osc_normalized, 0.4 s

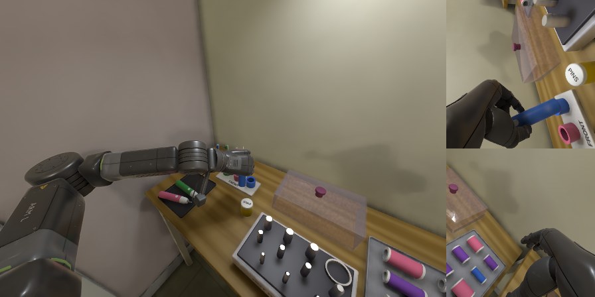R 380 -374 258, 0 0 -100, 100 0 0, 96, tips 15 -12 123, 21 106 124, 4 106 125, -13 107 122, -28 104 102. L 543 159 150, 74 15 -66, -21 98 0, 10, tips 15 -29 124, 15 -63 125, 7 -45 62, -10 -42 56, -22 -42 51. Base. Head 24 25. Camera 163 37 500, 74 38 -55, 41 -91 -7

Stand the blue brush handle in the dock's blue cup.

[0.000, 0.000, 0.000, 0.000, 0.000, 0.000, -1.00, 0.000, 0.000, 0.000, 0.000, 0.000, 0.000, 0.000, 0.000, 0.000, 0.000, 0.000, 0.000, 0.000, 0.000, 0.000, 0.220, -0.089, -0.058, 0.034, -0.427, -0.163, 1.00, 0.000, 0.000, 0.000, 0.000, 0.000, 0.000, 0.000, 0.000, 0.000, 0.000, 0.000, 0.000, 0.000, 0.000, 0.000, 0.000, 0.000, 0.000, 0.000, 0.000]
